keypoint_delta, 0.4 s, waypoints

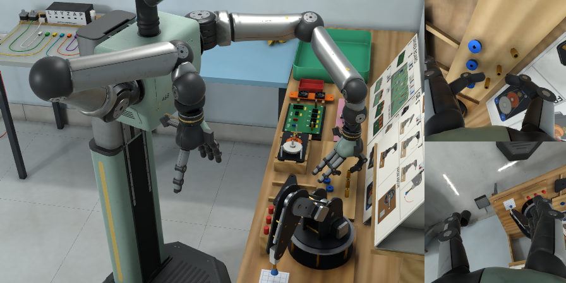R -81 957 1242, 0 100 -1, 54 1 84, 126, tips 0 -75 145, 23 74 147, 0 74 147, -23 74 147. L 387 1299 1641, -5 100 -3, 95 6 31, 32, tips 0 26 129, 23 -101 131, 0 -24 130, -23 -103 129. Camera 1353, -2 57 82, 100 4 0

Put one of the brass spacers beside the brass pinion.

R499500501i500500500m500500500 L506502494506500503498500497t500501500i500498499m500500500r500500500
